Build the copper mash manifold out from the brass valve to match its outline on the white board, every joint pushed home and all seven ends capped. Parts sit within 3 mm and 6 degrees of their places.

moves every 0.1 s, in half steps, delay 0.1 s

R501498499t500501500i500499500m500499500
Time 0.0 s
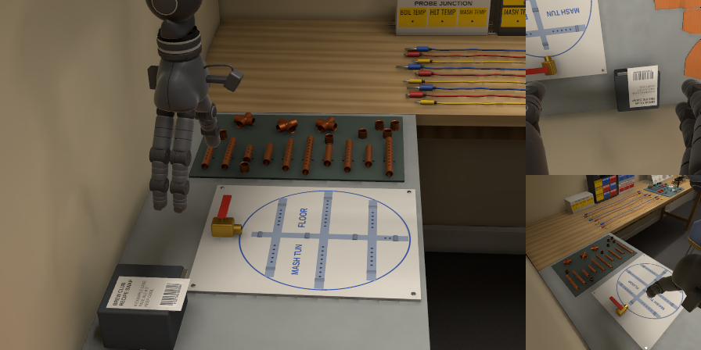C531 R467660528500600500472500404152t500408677i515590678m485590678e535551614

R502500509500498500500t500509500i500491500m500491500
R504504529500494500500t500512500i500488500m500488500
R506510554500480500500t500511499i500489499m500489499
R509516578500462500500t500508499i500490499m500490499
R510518591500448500500t500507500i500489500m500489500e533494560
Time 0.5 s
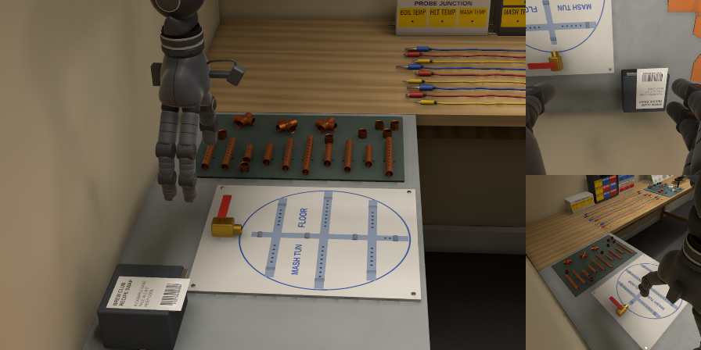C531 R468662539500600500486500401131t500422677i515576678m485576678e538552622

R511518595500440500500t500506500i500488500m500488500e538490557
R510516594501436501500t500506500i500488500m500488500
R510520594501434501500t500507500i500488500m500488500
R508518595500434500500t500508500i500488500m500488500
R510518597501436499500t500508500i500488500m500488500e539496549
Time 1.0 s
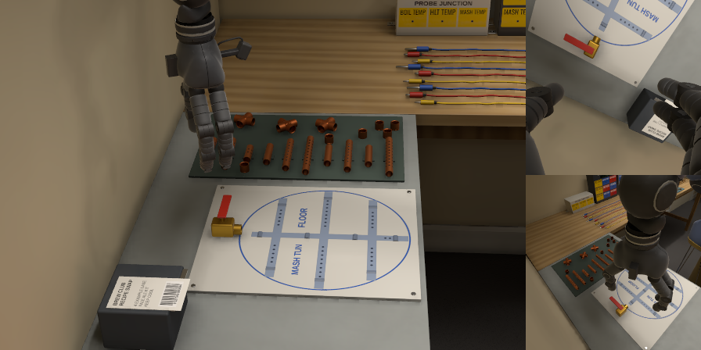C531 R470668564500600500543500410102t500432677i515558678m485558678e549550638

R510518597501436501500t500509500i500488500m500488500e540494544
R511518593501436501500t500509500i500488500m500488500e539496543
R510518594501436501500t500510500i500495500m500495500e535506547
R510518597501436501500t500510500i500495500m500495500e527528562
R510518597500434500500t500510500i500496500m500496500e527536568
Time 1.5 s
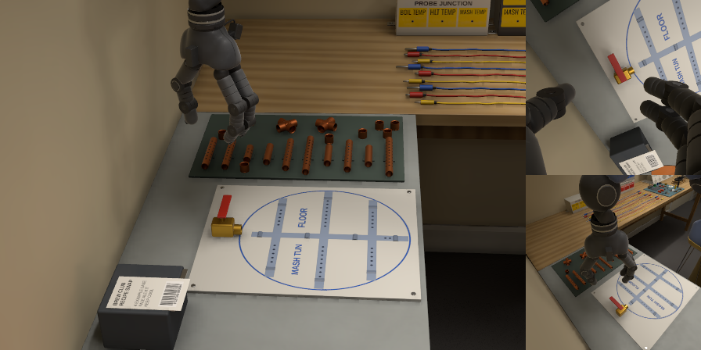C531 R473673593499600499588500453073t500448677i515544678m485544678e559551651

R510520597501434499500t500512500e524544568
R508518595503434500500t500504500i500496500m500496500e526536558
R510518594501436501500t500512498i500489498m500489498e528540561
R511516590501442501500t500503500i500498500m500498500e529538555
R510518585503450500500i500502500m500502500
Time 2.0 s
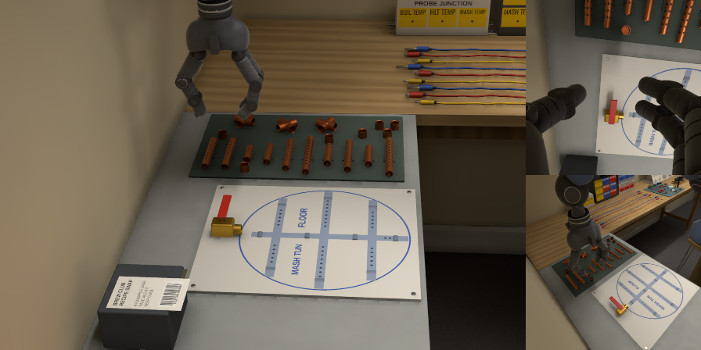C531 R475679618500600499600500507053t500460676i515536677m485536677e568561668

R508512568503464500500
R506506548500482500500
R503502527500494500500t500499500
R501500510
R501498499503500500500
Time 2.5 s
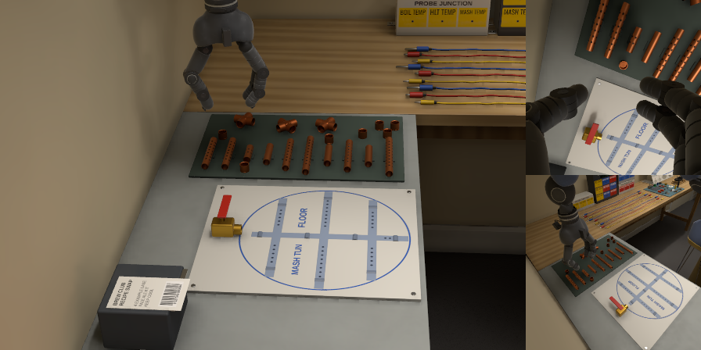C531 R475681628500600499598500520059t500458677i515540678m485540678e572563673

hold
hold
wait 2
R502494496
hold
hold
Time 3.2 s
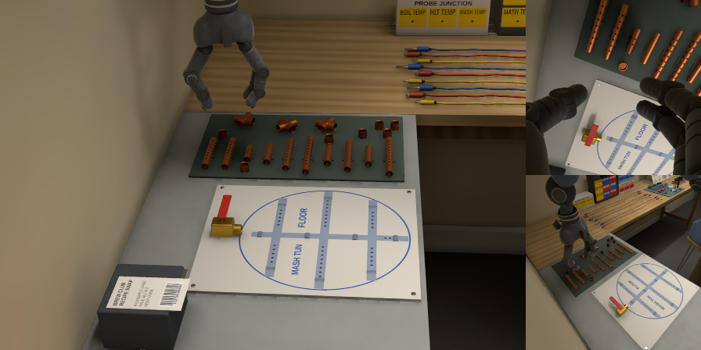C531 R475680627500600500598500520059t500458677i515540678m485540678e572562672

hold
B499501498
B493504489
B482510473
B471518456
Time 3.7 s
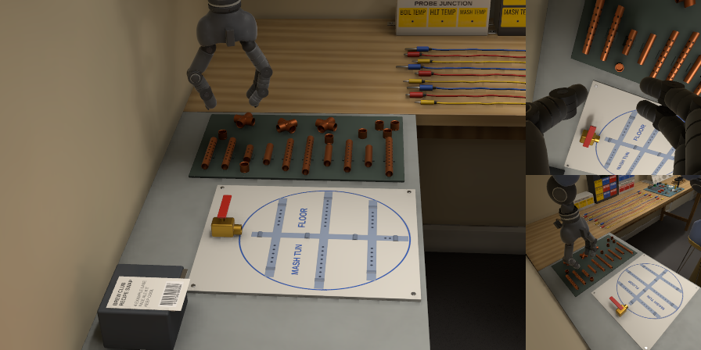C531 R481681631501600500599499516059t500458677i515540678m485540678e580562672

B463524443
B458527434
B458527433
B461525437
B467520448
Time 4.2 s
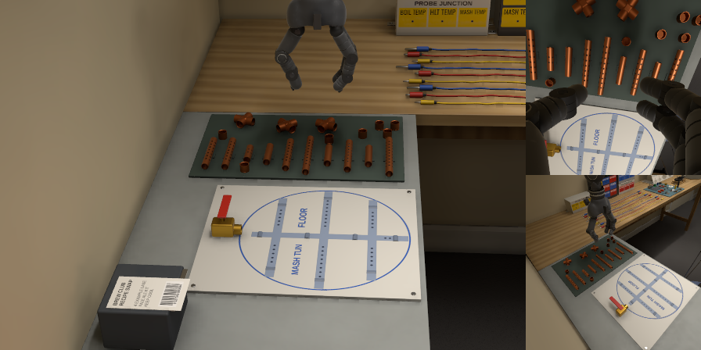C531 R527680643500600500600500494059t500458677i515540678m485540678e631562662

B476514462
B487507481
R498500499
hold
hold
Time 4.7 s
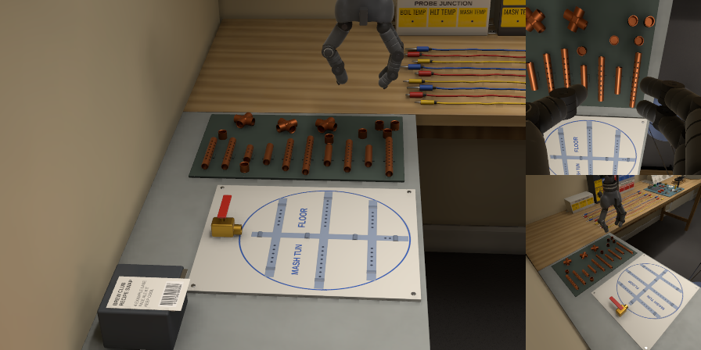C531 R541681646500600500599500487060t500458677i515540678m485540678e646563657

hold
R506510489t500503500i500498500m500498500
R504534484t500511500i500490500m500490500
R506570476t500512500i500489500m500489500e488564534
R508590468t500512500i500489500m500489500e487578541
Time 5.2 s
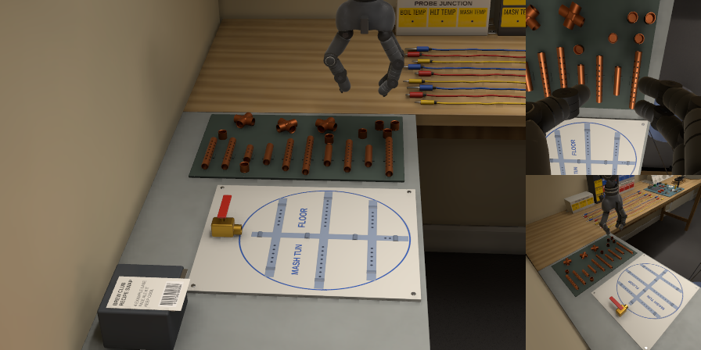C531 R542688643500600500599500487044t500466677i515533678m485533678e645568659

R513598468t500512500i500489500m500489500
R510582469502498501500t500501499i500500501m500500501
R507560474t500508498i500495499m500495499
R505536482t500504500i500497500m500497500
R503516490t500503501i500495500m500495500
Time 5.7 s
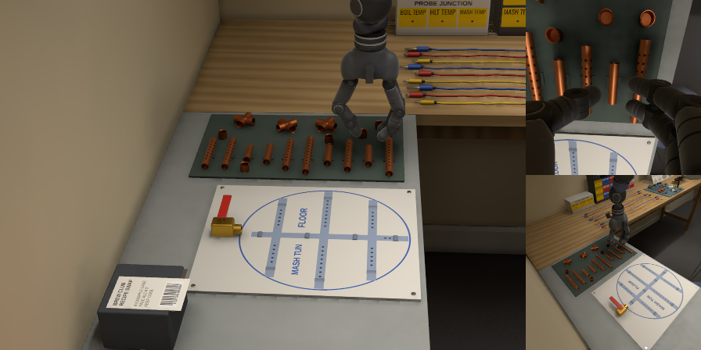C531 R544708636500600501599500488023t500478676i515524678m485524678e641580664

Rt500501501i500496500m500496500
Rt500505498i500496499m500496499
Rt500515494i500490496m500490496
Rt500503499i500498499m500498499
Rt500505499i500496499m500496499
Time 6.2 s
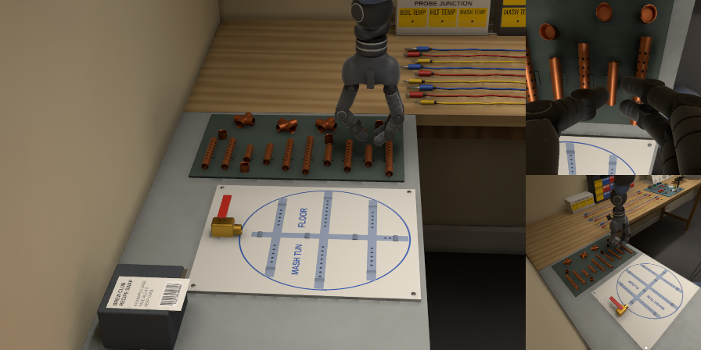C531 R544709636500600501599500488007t500486674i515516676m485516676e641580665

R500504500t500491504i500504503m500504503
R499514502i500503502m500503502e499524511
R499526502e498546520
R499536502497500501500e498550520
R500536500e497540514
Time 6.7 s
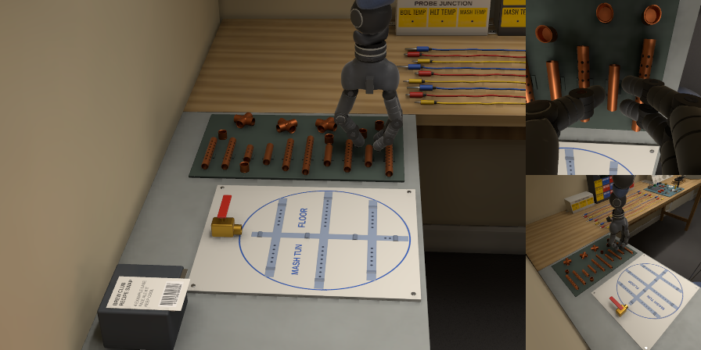C531 R544714637500600500599500488017t500479677i515519678m485519678e641587667

R499524497500500500500
R500510496
hold
hold
hold
hold
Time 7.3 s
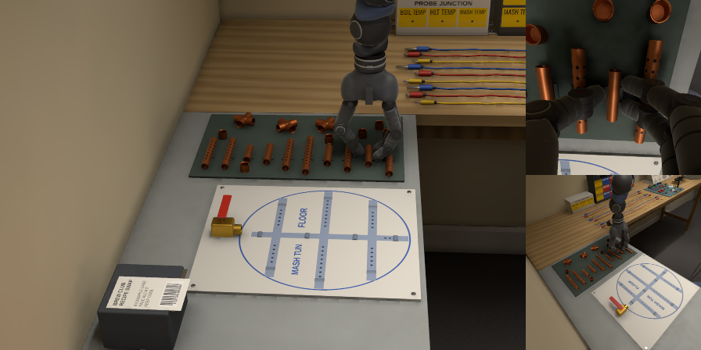C531 R543718637500600500599500488018t500479677i515519678m485519678e640589668

hold
Rt500506500i500496500m500496500
hold
Rt500506500i500495500m500495500
Ri500495500m500495500
Rt500502499i500499500m500499500
hold
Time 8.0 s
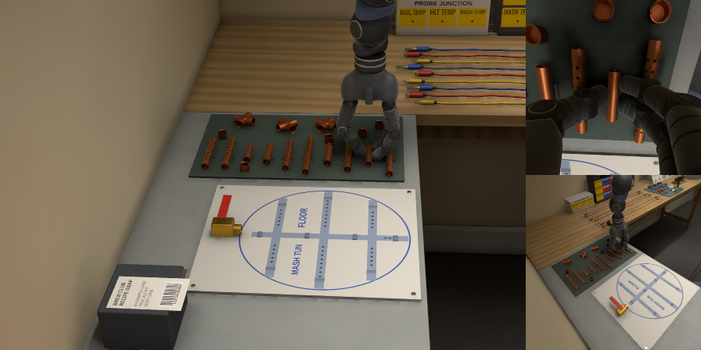C531 R543717637500600500599500488009t500483677i515515679m485515679e640589668

hold
hold
R499498493
R498498483
R497498469
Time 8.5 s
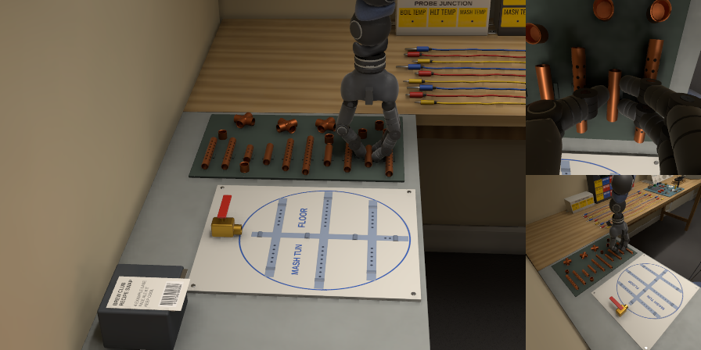C531 R543718635500600500599500488010t500484677i515516679m485516679e639589668

R495498451
R495498447
R495496456500502500500
R496496470500512500500
R497498485500528500500
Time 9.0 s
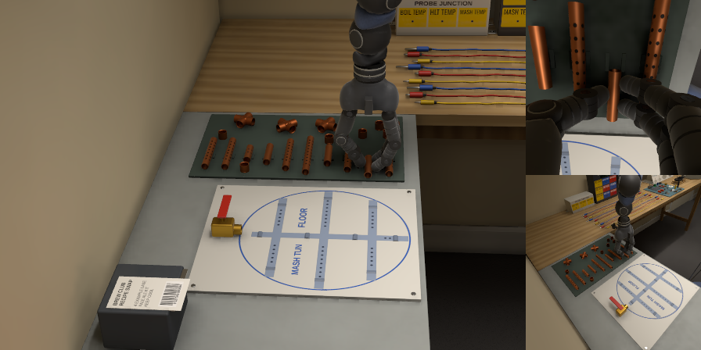C531 R542717625500600500598500482010t500484677i515516678m485516678e634589666

R499498490500546500500e498510504
R497498489500562500500e498510504
R496498486500570500500i500498499m500498499
R494498485500572500500
R496498486500574500500
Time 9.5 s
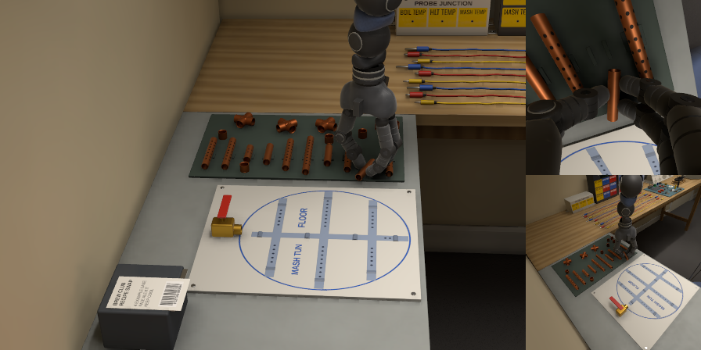C531 R541718623500600500577500436009t500484677i515516678m485516678e633592667

R494498485500574500500e492516502
R494498485500574500500e488514500
R494498483500574500500e488516500
R495498484500572500500
R494498485500570500500
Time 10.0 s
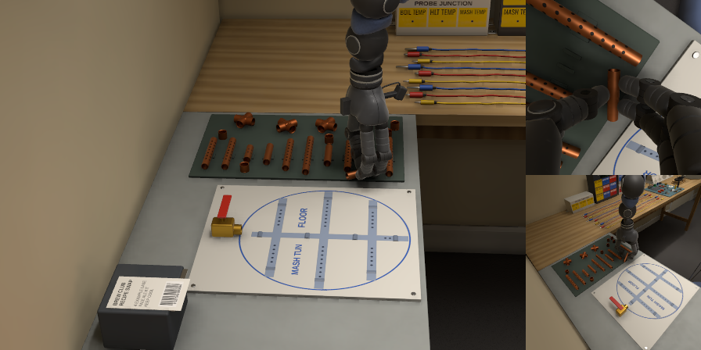C531 R539717619499600500515500401009t500484677i515515678m485516678e631596667

R496498486500558500500
R497498489501542498500
R499498493500524500500
R500498496500510500500
hold
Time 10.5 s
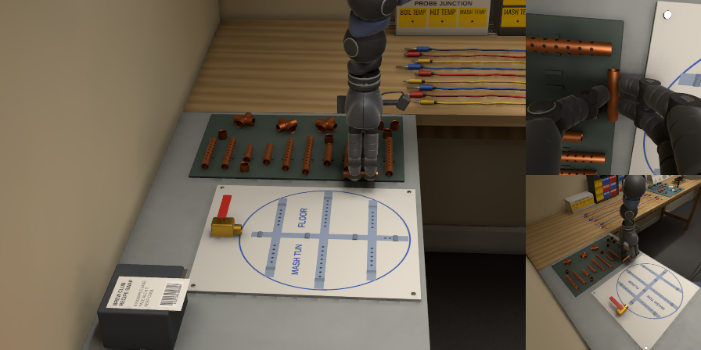C531 R539717618500600500488500401009t500484677i515515678m485516678e630598668

hold
hold
hold
R500500496507498499500i500499500m500499500e485484490
R499500493514498499500t500501500i500499500m500499500e466464474
R498500492520496497500t500498500i500502500m500502500e451452461
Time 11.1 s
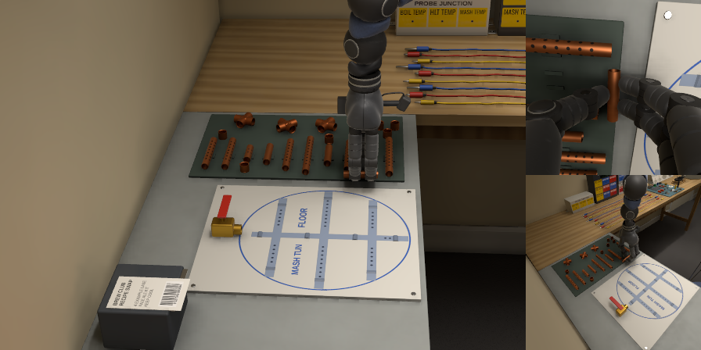C531 R539718617500600506489506401009t500484677i515515678m485516678e626594665

R499502490524496497500t500497500i500503500m500503500
R499504493522496498500t500497500i500504500m500504500e450476466
R500504496514498499500m500502500
R501502498507498499500t500498500i500501500
R502502496
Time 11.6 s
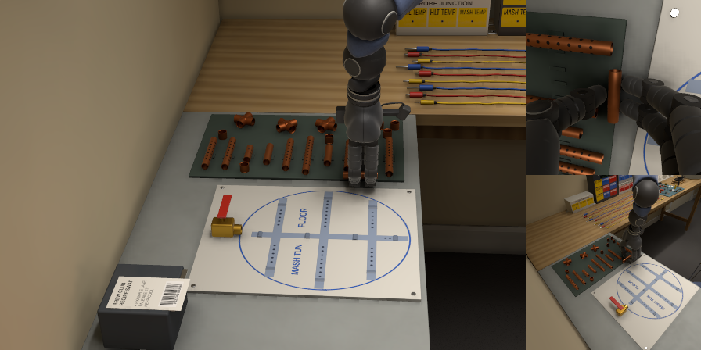C531 R538719617501598519491519402016t500480677i515519678m485519678e616587658

R501502498501500498500
R501502498
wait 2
Rt500506500i500497501m500497501
hold
Rt500506500i500496501m500496501
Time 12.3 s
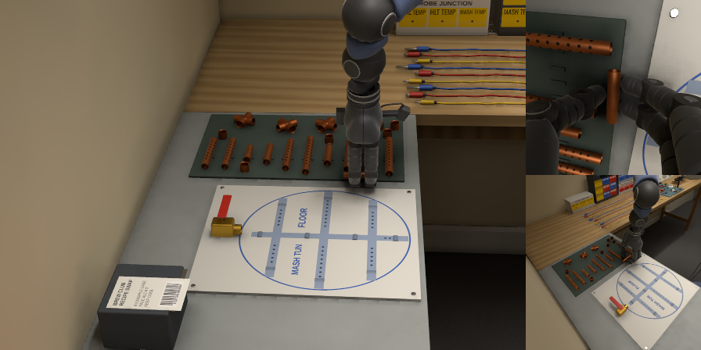C531 R538719617502598519492520402013t500481677i515517678m485517678e616587657

Rt500503499i500499500m500499500
Rt500509496i500495498m500495498
Rt500516493i500490496m500490496
Rt500520491i500486494m500487494
Rm500487494
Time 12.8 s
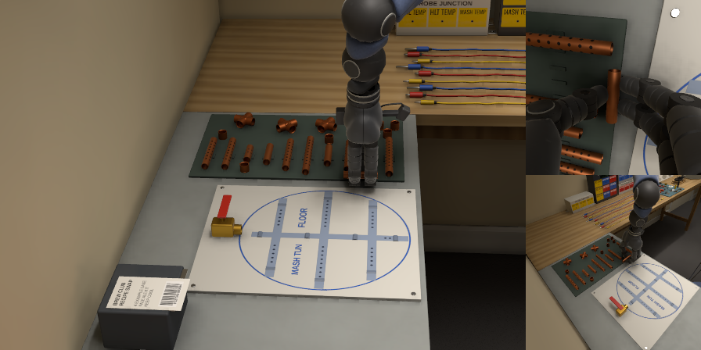C531 R538719617502598520492520402009t500484676i515515678m485515678e616587657

Ri500486494m500486494
hold
hold
R502490496
R500478496e506486497
R491460488e502454480
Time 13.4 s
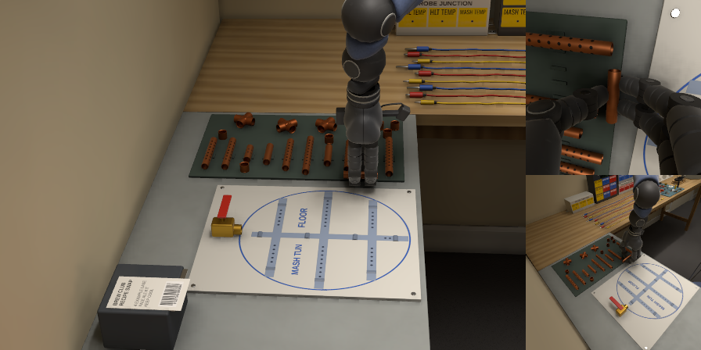C531 R538717617502598520492520402008t500484676i515515678m485515677e616586657

R476448473497500501500e489444466
R446452445493502501500e461464458
R419470423489502499500e436494455
R402488409488502498500e417514452
R397494404487502499500e413522450
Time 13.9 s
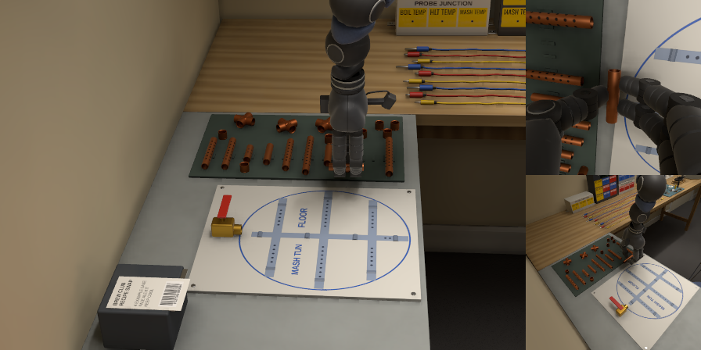C531 R523709602503599513491513401008t500484676i515515678m485515677e604578645

R398498403486502501500e417524447
R401500402486502501500
R402504405487502502500
R407512412488502500500
R431524435
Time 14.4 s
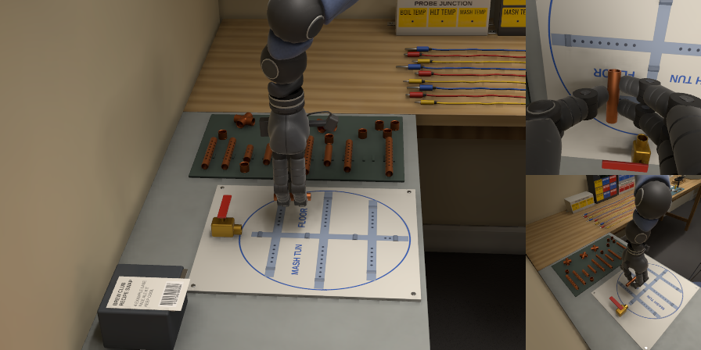C531 R499710580503600503489503401008t500484676i515515678m485515677e582586630

R459534459496500503500e460534473
R483530481498500504500e482524492
R497520494
R501510498
hold
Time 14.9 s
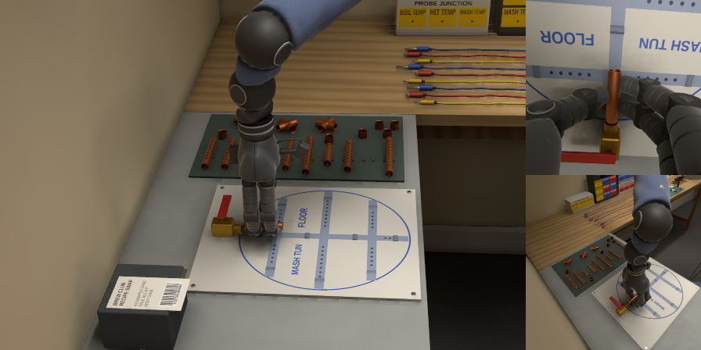C531 R491717572503600499489500401008t500484676i515515678m485515677e576591626

hold
hold
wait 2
R503498499
hold
hold
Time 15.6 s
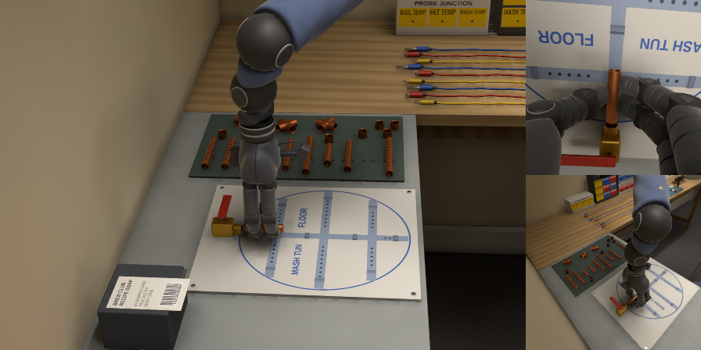C531 R492717572503600499489500401008t500484676i515515678m485515677e577591627

hold
R498498499
R496500498
R495502497
R493502496
R494500499
R494498499
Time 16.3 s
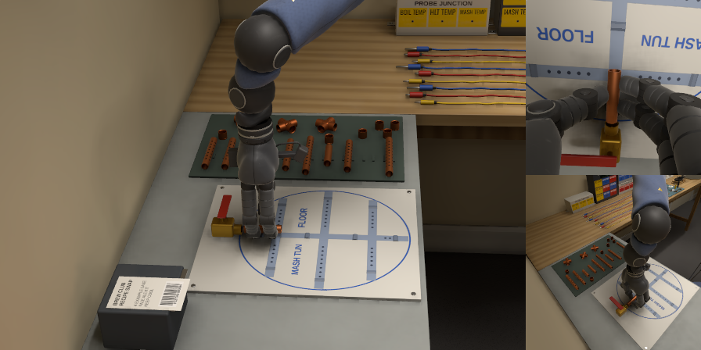C531 R490718572503600499489500401008t500484676i515515678m485515677e576592626

hold
R495498497
R494498499
R494498499
R494498499
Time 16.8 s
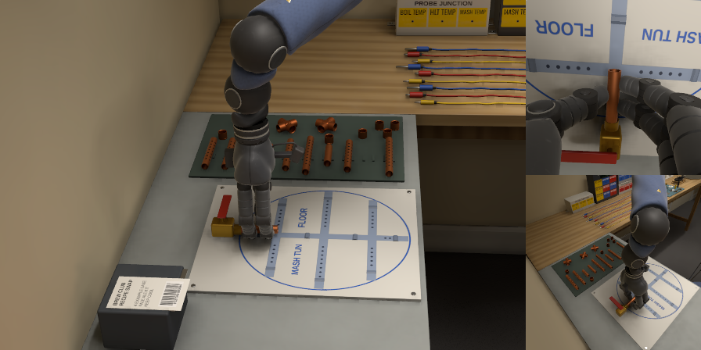C531 R489718573503600500489500401008t500484676i515515678m485515677e575592625

hold
hold
R501498498
hold
hold
hold
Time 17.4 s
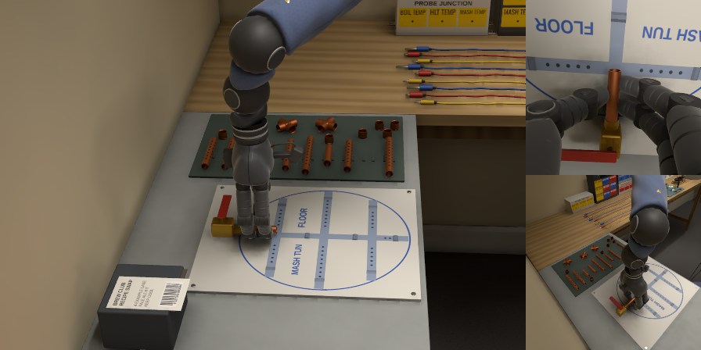C531 R488718573503600500489500401009t500484676i515515678m485516678e575592625

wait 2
R500496500t500510496i500492497m500492497
Rt500501500i500499500m500499500
R500494500t500499500i500501500m500501500
R501492498t500497500i500502500m500502500
R501486498t500496499i500503499m500503499
R500480500t500492500i500507500m500507500
R502466508t500485500i500515500m500515500
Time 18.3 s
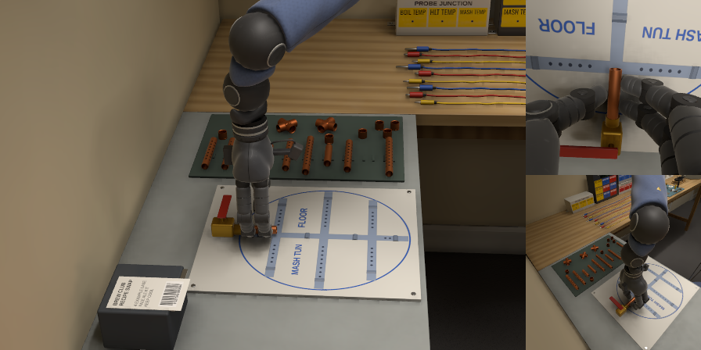C531 R488715573503600499489500401021t500477676i515521678m485521678e576591625

R504456525501502498500
R509462562500506500500
R513476596500510500500e540492543
R518490622500514500500e547500551
R516494628502514501500e548502549
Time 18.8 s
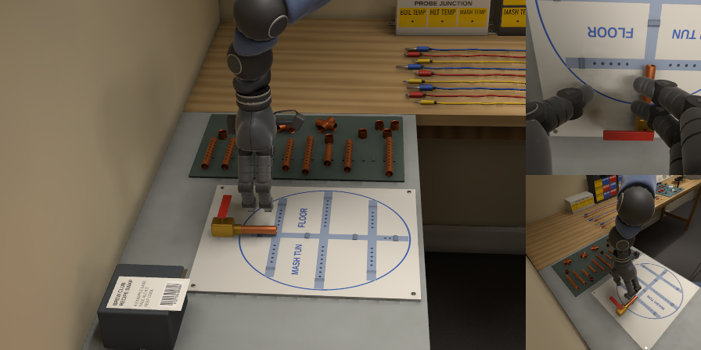C531 R491709595503600499481500402044t500466676i515533678m485533678e585587633

R518498629502514501500e546508548
R518496629502516501500e544510545
R518498629502516501500e541512541
R517498630502516501500e538516539
R518498629502514501500e534514534
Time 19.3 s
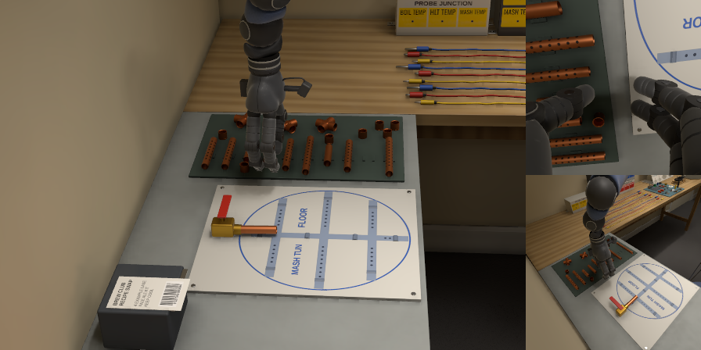C531 R495708627502600499469499405044t500466676i515533678m485533678e597588646

R518500629502516501500e529516530
R516498628502516501500e525518525
R518498629504516502500e520518522
R516498616504512502500e514518517
R515498602502510501500e508516511
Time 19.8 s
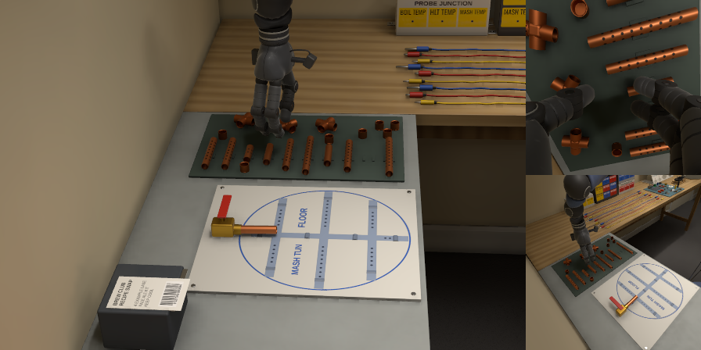C531 R499709660501600499456499410044t500466676i515533678m485533678e605591653

R511498572502506501500
R508498548
R503498520
hold
hold
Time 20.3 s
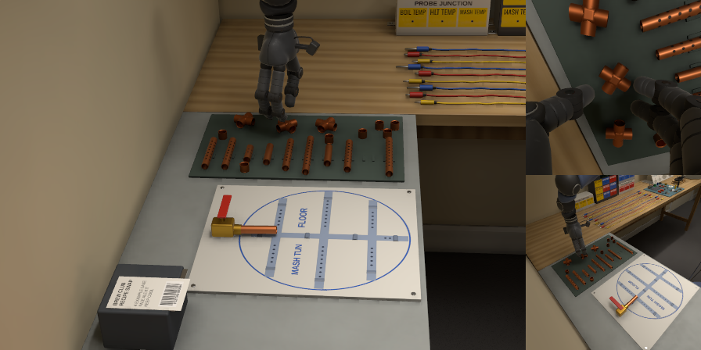C531 R501709672500600499454500411044t500466676i515533678m485533678e606593654

hold
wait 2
R500496496
hold
R500496496
hold
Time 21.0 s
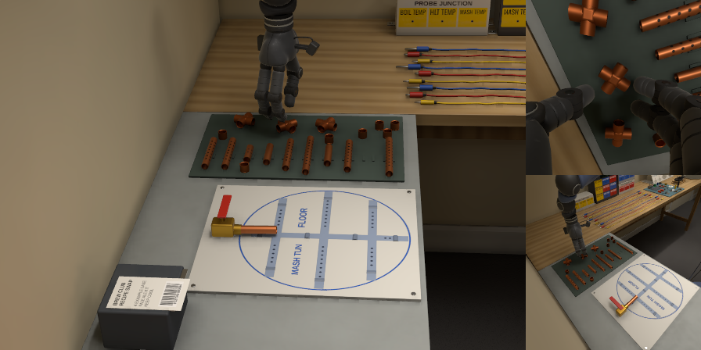C531 R501709672500600500454500411044t500466676i515533678m485533678e606593654

hold
R502510496500502500500t500503500i500497500m500497500
R500522496t500504499i500497499
R502534496t500503500i500497500
R500534496t500505499i500496499m500497499
R502528496t500510497i500492498m500492498
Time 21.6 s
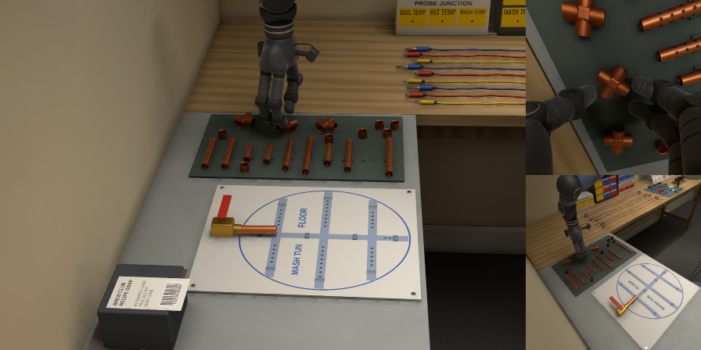C531 R501715672500600500453500412038t500470676i515530678m485530678e605597655

R500516496502500501500t500501500i500499500m500499500
R501506498t500496501i500502501m500502501
Rt500493502
Rt500495502i500502501m500502501
Ri500502501m500502501
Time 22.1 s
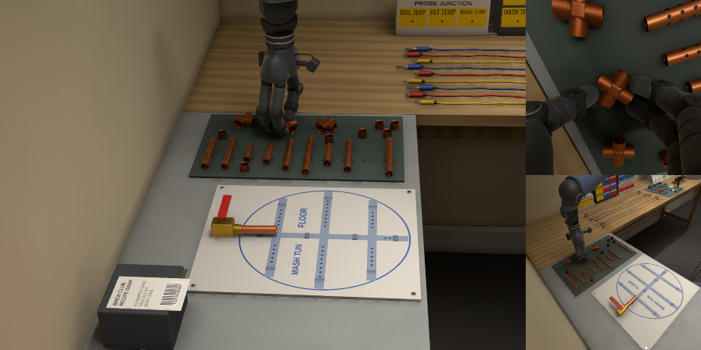C531 R501718672500600500453500412036t500470676i515528678m485528677e605598655

Rt500502501i500498501m500497501
R501500498t500504500i500496500m500496500
Rt500505500i500495500m500495500
Rt500506500i500495500m500495500
Rt500506500i500499500m500495500
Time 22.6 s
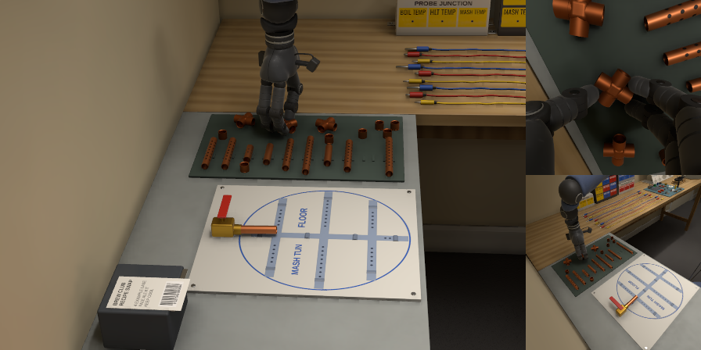C531 R501718672500600500453500412030t500472677i515526678m485524678e605598655

Rt500501500m500495500
Rt500506498i500495499m500496499
Rt500515494i500488496m500490496
Rt500524491i500482494m500484494
Rt500524490i500481493m500483493
hold
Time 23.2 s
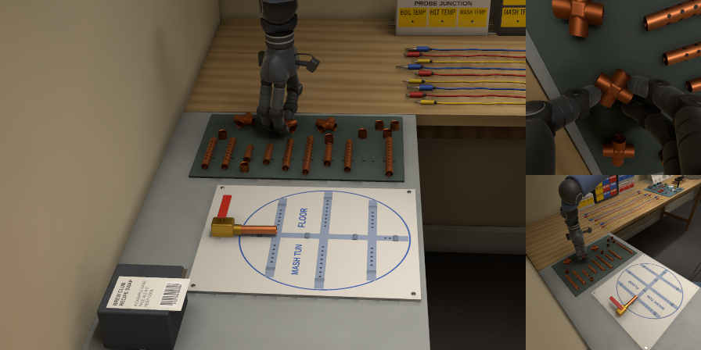C531 R501718672500600500453500412026t500475676i515525678m485522678e605598655

Ri500481494
Rm500483494
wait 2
R501488498
R500476496
R502460485
R502452467500496500500
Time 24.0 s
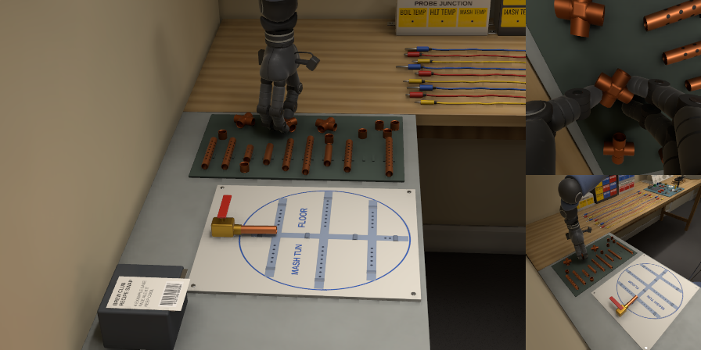C531 R500715671500600500453500412025t500476676i515525678m485522678e606596655

R501458432500488500500e500470488
R500472397500478500500e494472485
R500486372500470500500e490478485
R501492366500466500500e485482482
R502496364498464499500
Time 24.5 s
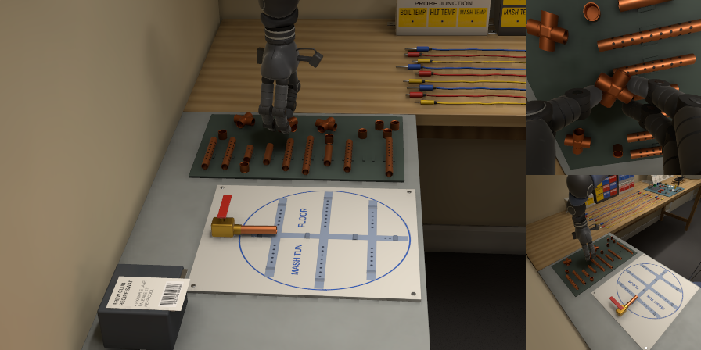C531 R501708649499600501469501405025t500476676i515525678m485522678e606587652

R502498364498464499500
R501498366498466499500
R501498366498466499500e465488469
R501498366498464499500e461486463
R499496365498464499500e458488461
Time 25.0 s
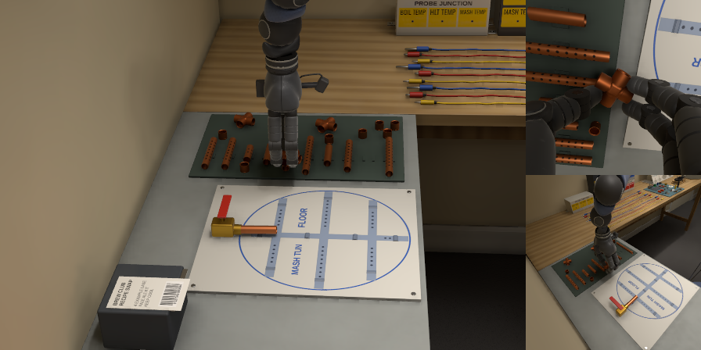C531 R501708611500600501504501400025t500476676i515525678m485522678e599583644

R502500364498464499500e454494459
R501502366498464499500e453494456
R502508368500468500500e451500452
R502512380500472500500e452506455
R502524410498480499500e460516469
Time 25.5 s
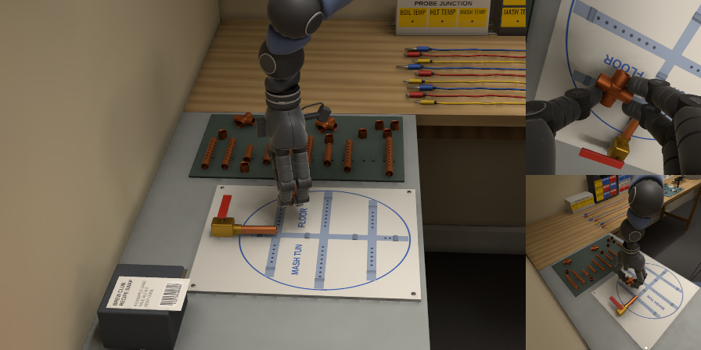C531 R502711577500600501533501406025t500476676i515525678m485522678e586581631

R500530445e470524484
R502530476e481526497
R500520491499500502500e492520502
R501510498
hold
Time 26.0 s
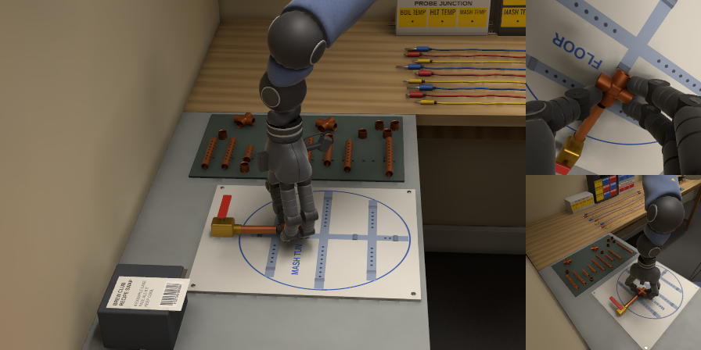C531 R502717570500600500537500407025t500476676i515525678m485522678e582585629

hold
hold
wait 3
R500498500
hold
R501498498
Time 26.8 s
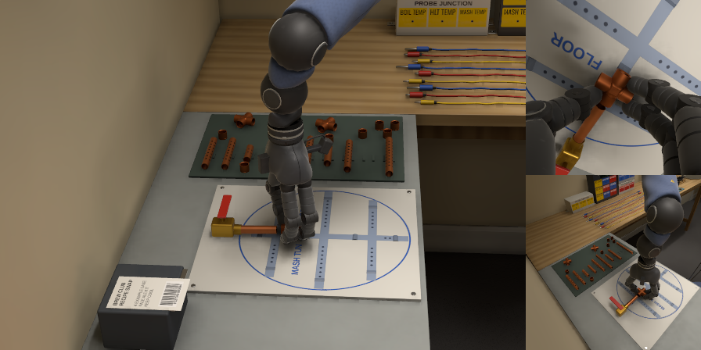C531 R502717570500600500537500407025t500476676i515525678m485522678e582585629

hold
hold
R498498499
R494500499
R492502498
R490502497
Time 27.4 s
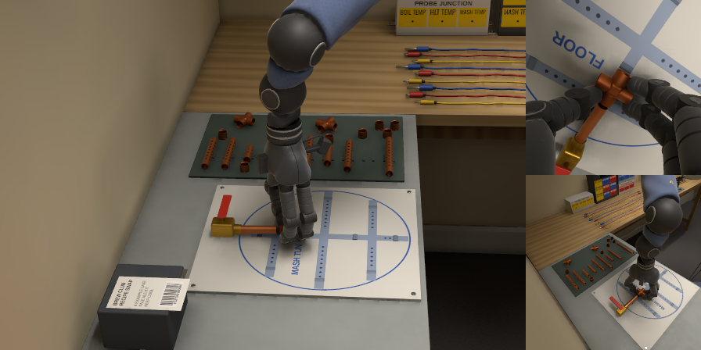C531 R501718570500600500537500407025t500476676i515525678m485522678e582585629

R492500498
R492498498
R492498498
R491498500
R488498500
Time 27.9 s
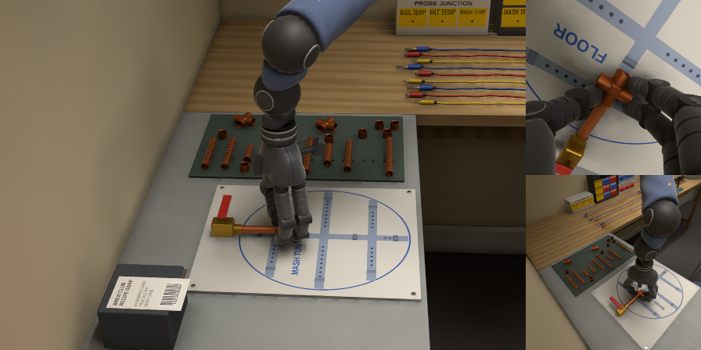C531 R498718571500600500537500407025t500476676i515525678m485522678e580586628

R489498499
R488498498t500521492i500481493m500482493
R487498499
R487498499
R487498499
